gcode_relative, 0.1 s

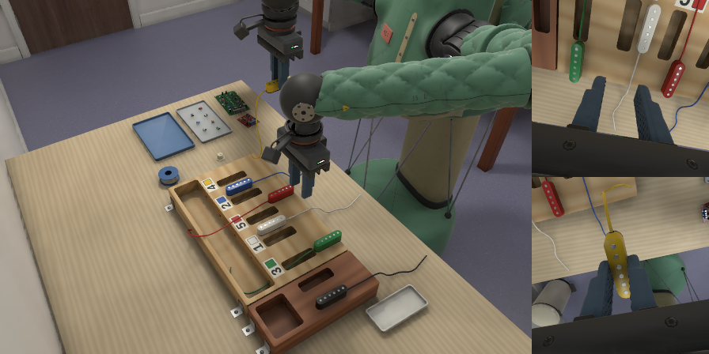R 644 261 1072, 0 0 -100, 18 -98 0, 17. L 696 500 975, 0 0 -100, 18 -98 0, 32. Camera 987 1094 1623, -25 -68 -69, -93 36 -2

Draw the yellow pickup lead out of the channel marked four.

T1 G91 G1 X0.0 Y0.0 Z0.0 A0.0 B0.0 C0.0 S0.0
